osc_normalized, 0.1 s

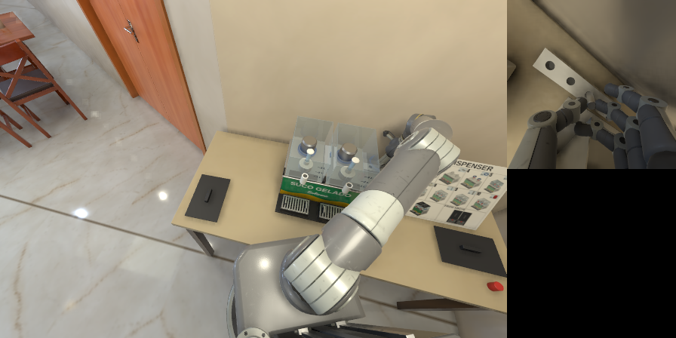R 527 -605 73, 6 -7 -100, 25 -97 8, 10, tips 0 -19 176, 30 31 178, 0 15 176, -30 -16 152. Base. Camera 11 145 921, 56 -8 -82, -15 -99 0

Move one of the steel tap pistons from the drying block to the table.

[0.000, -0.002, 0.047, 0.000, 0.000, 0.000, 1.00, 0.000, 0.000, 0.000, 0.000, 0.000, 0.000, 0.000, 0.000, 0.000, 0.000, 0.000, 0.000, 0.000, 0.000, 0.000]
